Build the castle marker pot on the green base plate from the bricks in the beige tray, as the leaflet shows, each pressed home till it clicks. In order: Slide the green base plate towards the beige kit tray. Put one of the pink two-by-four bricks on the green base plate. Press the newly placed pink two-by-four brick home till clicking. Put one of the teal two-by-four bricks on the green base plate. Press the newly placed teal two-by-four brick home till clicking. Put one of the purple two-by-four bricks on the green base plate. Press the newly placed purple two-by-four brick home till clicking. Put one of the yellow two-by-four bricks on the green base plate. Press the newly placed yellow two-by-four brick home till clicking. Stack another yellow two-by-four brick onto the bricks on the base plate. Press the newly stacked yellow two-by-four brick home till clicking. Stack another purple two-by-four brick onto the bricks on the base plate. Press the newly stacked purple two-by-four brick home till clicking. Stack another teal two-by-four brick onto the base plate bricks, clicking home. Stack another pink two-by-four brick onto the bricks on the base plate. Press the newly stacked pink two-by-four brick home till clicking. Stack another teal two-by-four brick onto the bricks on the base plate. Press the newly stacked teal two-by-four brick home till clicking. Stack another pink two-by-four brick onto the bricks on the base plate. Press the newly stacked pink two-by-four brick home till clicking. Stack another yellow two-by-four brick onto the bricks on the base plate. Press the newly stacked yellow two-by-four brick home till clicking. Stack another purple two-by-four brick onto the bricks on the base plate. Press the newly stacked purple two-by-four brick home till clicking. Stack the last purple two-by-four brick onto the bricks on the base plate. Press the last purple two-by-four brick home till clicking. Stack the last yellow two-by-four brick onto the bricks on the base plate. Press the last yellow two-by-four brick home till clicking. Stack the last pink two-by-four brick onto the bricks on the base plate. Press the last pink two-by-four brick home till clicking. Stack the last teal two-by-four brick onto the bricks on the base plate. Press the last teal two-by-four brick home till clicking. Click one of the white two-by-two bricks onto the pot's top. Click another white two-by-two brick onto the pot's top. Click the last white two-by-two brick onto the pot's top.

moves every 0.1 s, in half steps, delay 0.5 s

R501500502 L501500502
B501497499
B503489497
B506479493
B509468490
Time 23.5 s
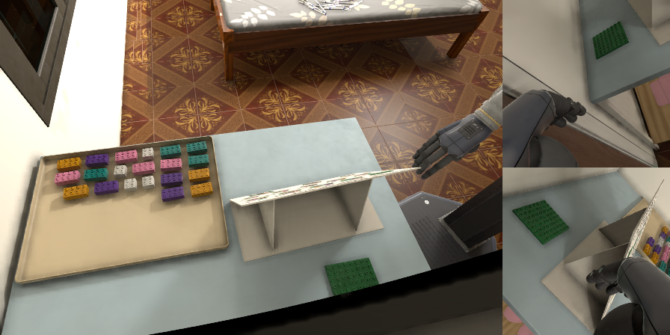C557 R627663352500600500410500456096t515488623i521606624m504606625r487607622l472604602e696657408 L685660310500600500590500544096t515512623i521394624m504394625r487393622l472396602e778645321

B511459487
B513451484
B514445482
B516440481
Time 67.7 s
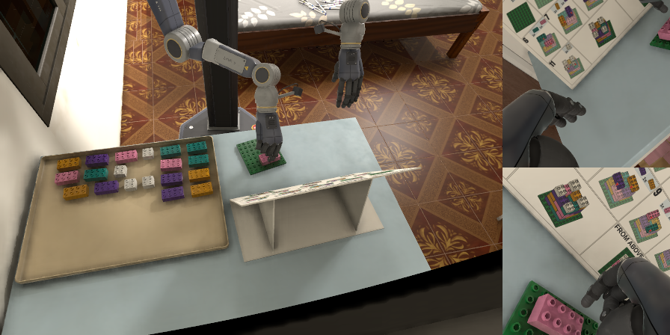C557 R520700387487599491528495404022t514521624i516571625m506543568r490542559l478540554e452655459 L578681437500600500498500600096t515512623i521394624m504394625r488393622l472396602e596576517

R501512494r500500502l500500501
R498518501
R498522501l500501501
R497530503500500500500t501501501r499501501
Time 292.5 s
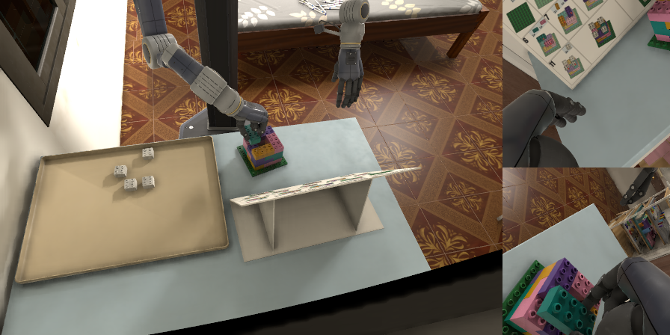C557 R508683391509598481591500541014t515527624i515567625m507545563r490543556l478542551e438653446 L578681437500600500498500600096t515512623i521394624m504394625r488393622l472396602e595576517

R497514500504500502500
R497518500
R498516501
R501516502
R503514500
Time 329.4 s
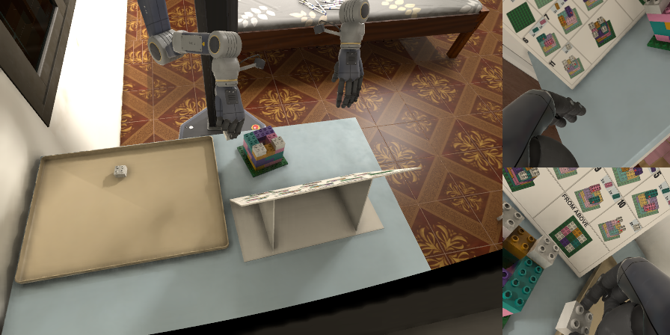C557 R494679393480598493535500406015t515526624i516566625m506545563r490543556l478542551e438662464 L578681437500600501498499600096t515512623i521394624m504394625r488393622l472396602e596576517

R524506514500498500500
R508508506
R500508503
R498506501
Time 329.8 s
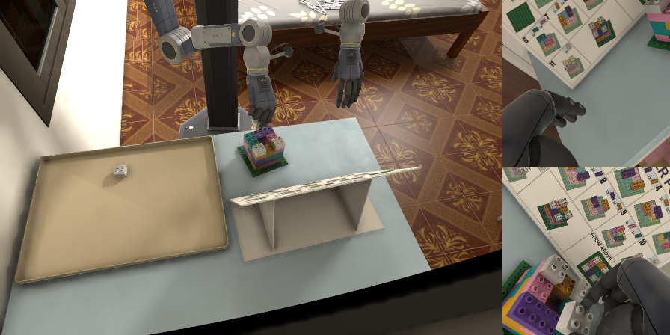C557 R514676401481598492540500408015t515526624i516566625m506545563r490543556l478542551e449657460 L578681437500600500498499600096t515512623i521394624m504394625r488393622l472396602e596576517

R498504501
R497502503
hold
hold
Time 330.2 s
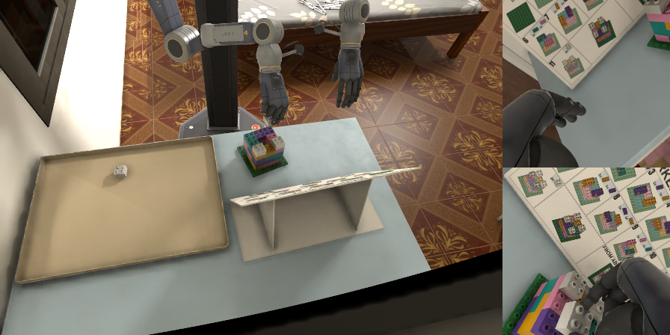C557 R521678404480598491541500409015t515526624i516566625m506545563r490543556l478542551e452656460 L578681437500600500498500600096t515512623i521394624m504394625r488393622l472396602e596576517

R497512500500502500500
R494524499502506499500t505533487i504469487r500501500
R496528501
R498524501
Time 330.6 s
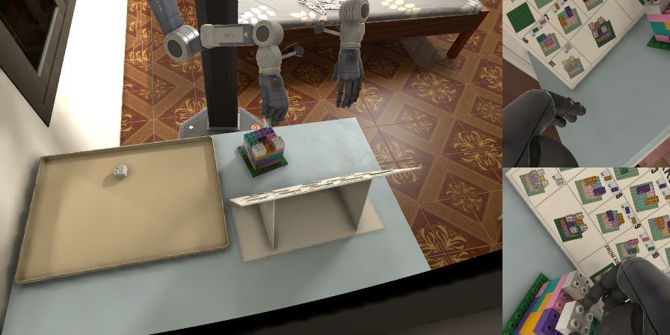C557 R521679404481598491541500409015t515526624i516566625m506545563r490543556l478542551e452656460 L578681437500600500498500600096t515512623i521394624m504394625r488393622l472396602e596576517

R498518501
R498512501
R497512503
R497516503
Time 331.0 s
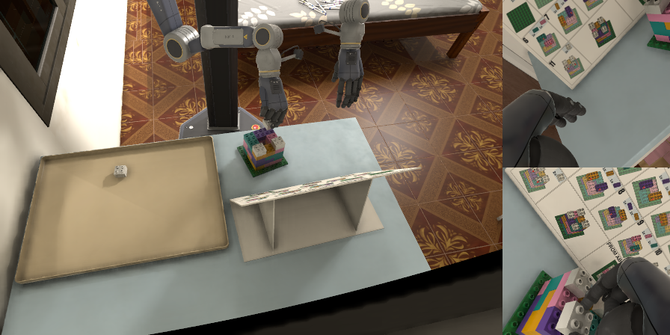C557 R521682403481598492539501408015t516526624i516566625m506545563r490543556l478542551e451657461 L578681437500600500498500600096t515512623i521394624m504394625r488393622l472396602e596576517

R497524503
R496530501
Rt503532488i505467486
R494528502503500503500
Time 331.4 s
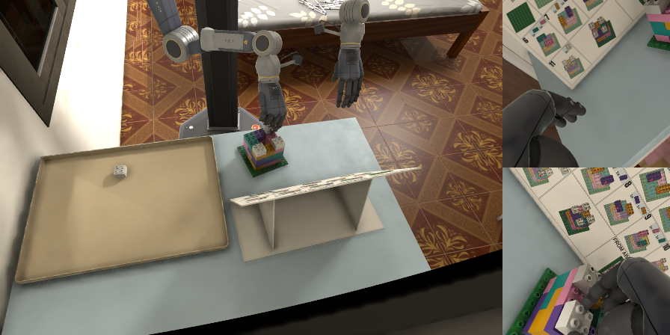C557 R521686403481598493539501408014t516526624i516566625m506545563r490543556l478542551e451657461 L578681437500600500498500600096t515512623i521394624m504394625r488393622l472396602e596576517

R494524502
R493518501
R493514501
R493510501
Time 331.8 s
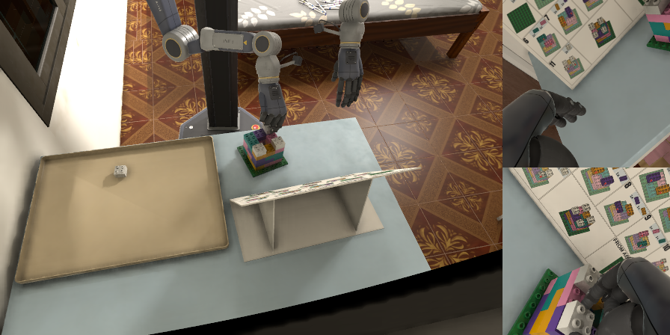C557 R521687403482598491539499408014t515526624i516566625m506545563r490543556l478542551e450657462 L578680437500600500498500600096t515512623i521394624m504394625r488393622l472396602e596576517

hold
hold
R493502501
R493496501
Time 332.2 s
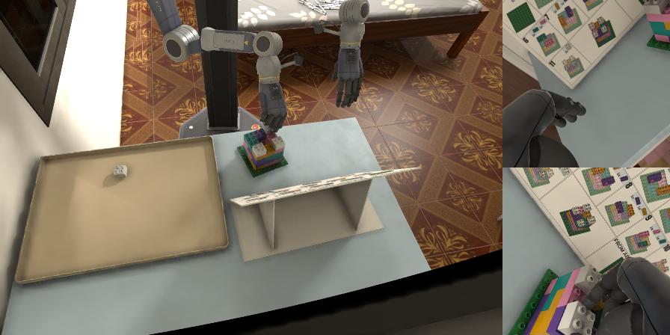C557 R522687403481598492539500408014t514526624i515566625m506545563r490543556l478542551e451657461 L578681437500600500498500600096t515512623i521394624m504394625r488393622l472396602e596576517

R496494501
R497492503
hold
hold
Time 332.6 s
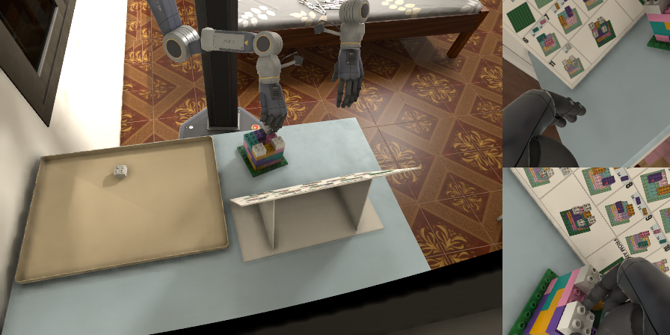C557 R522686403481598492539500408014t514526624i515566625m506545563r490543556l478542551e451657461 L578681437500600500498500600096t515512623i521394624m504394625r488393622l472396602e596576517

hold
hold
R497500500499498498500
R497500500499498496500
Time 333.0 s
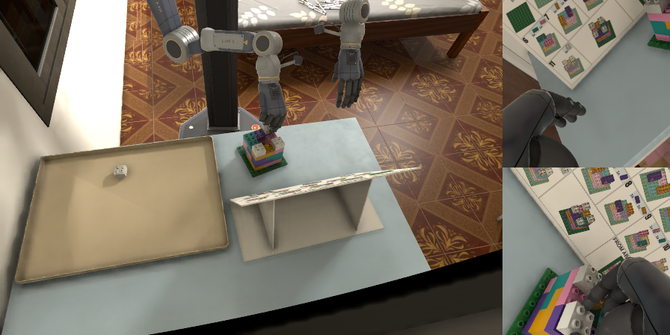C557 R521686403480598493539501408015t515526624i515566625m506545563r490543556l478542551e451657461 L578681437500600501498499600096t515512623i521394624m504394625r488393622l472396602e596576517

R497502503499498496500
R498506501
R498512501
R498516501
R497522503
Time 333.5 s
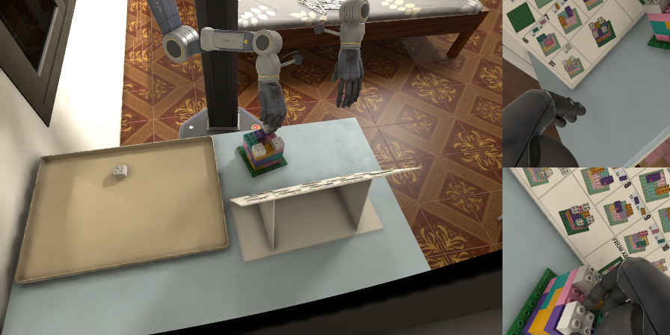C557 R521686403481598492540500408015t515526624i515566625m506545563r490543556l478542551e450657461 L578681437500600500498500600096t515512623i521394624m504394625r488393622l472396602e596576517

R496526501
R496522501
hold
R496516501
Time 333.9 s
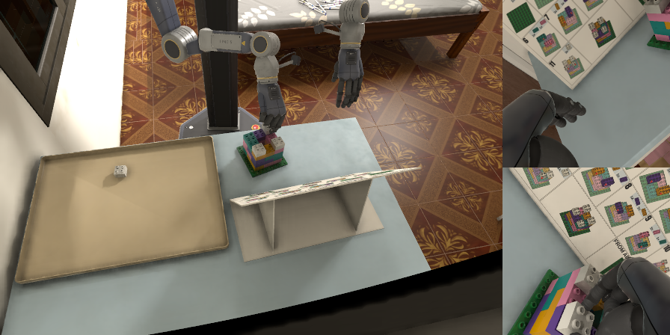C557 R521687403483598491540499409015t514526624i515566625m506545563r490543556l478542551e449658462 L578681437500600500498500600096t515512623i521394624m504394625r488393622l472396602e596576517

R496512501
R496508501
R496504501
hold
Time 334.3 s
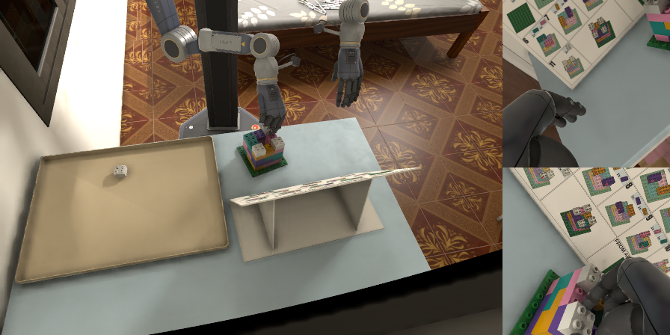C557 R521688403483598491540498409015t514526624i515565625m506545563r490543556l478542551e449658462 L578681437500600500498500600096t515512623i521394624m504394625r488393622l472396602e596576517

hold
Rt502517496i503483495
Rt500501500i500500501
Rt500499500i500501500
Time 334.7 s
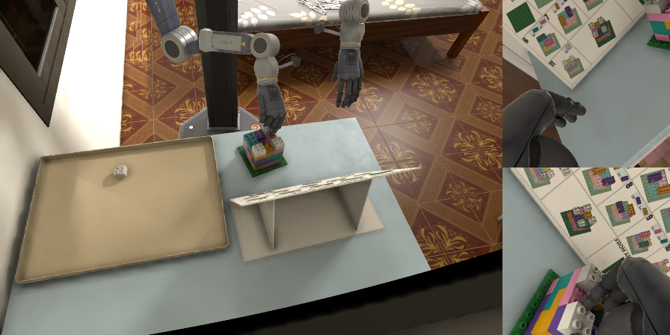C557 R521687403483598491540499409015t514526624i515566625m506545563r490543556l478542551e449658462 L578681437500600500498500600096t515512623i521394624m504394625r488393622l472396602e596576517

Rt500498500i500503500
Rt500497499i500503499
Rt500495500i500505500m500499503r500499502l500499501
Rt501497500m500499507r500500504l501497503
Rm500498507r500499504l501498506
R500494503t501501501m500499507r500497504l501499504
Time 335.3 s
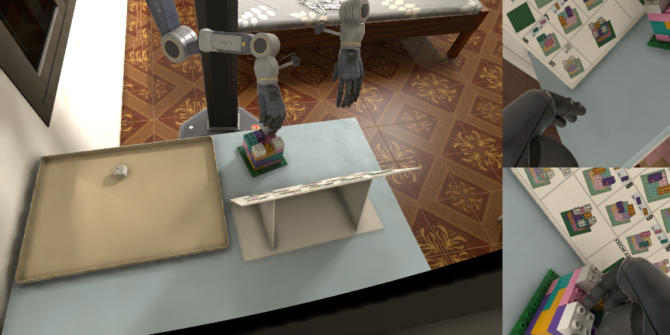C557 R521688403483598491540499409017t514524624i515567626m506545563r490543556l478542551e449658462 L578681437500600500498500600096t515512623i521394624m504394625r488393622l472396602e596576517

R500490503t500501500m500500502r500497504l500500502
R498480501t500501500m500500502r500500503l500500502
R498470501m500500502r500501504
R490462503500506500500m500500502r500500502
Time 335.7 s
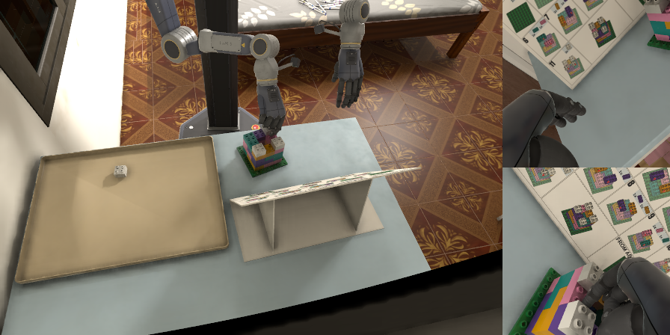C557 R521688403483598492540499409023t514520624i515572626m506544566r490543558l478541552e449658462 L578681437500600500498500600096t515512623i521394624m504394625r488393622l472396602e596576517

R477456506501518502500m500500502r500500502l500500502
R467456507500528503500m500501502r500499501
R465462508500530503500
R474474506500524503500l501500501
